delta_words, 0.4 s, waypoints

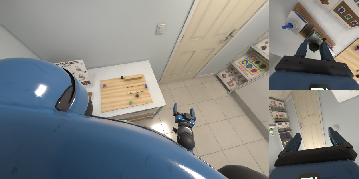R 331 593 184, 35 34 87, -93 0 37, 94. L -611 779 409, 0 100 0, 83 0 55, 45. Base. Camera 908, 0 88 48, 100 0 0

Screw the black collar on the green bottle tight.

L right 0 tipaway 0 close 5 B500500500
